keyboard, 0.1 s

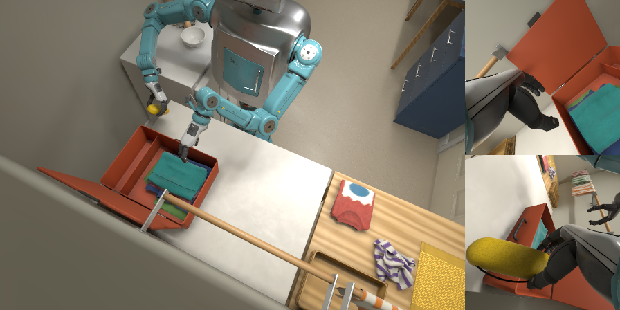R -348 1048 700, -35 84 -42, 74 -2 -67, 52, tips 9 -1 124, 23 65 124, 4 67 123. L -149 901 423, -8 98 -15, 45 17 87, 65, tips 15 -7 124, 21 -87 125, 4 -87 125. Base. Camera 1278, 1 91 41, 100 -2 0

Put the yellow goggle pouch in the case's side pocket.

R> a4 r10 s8 x15
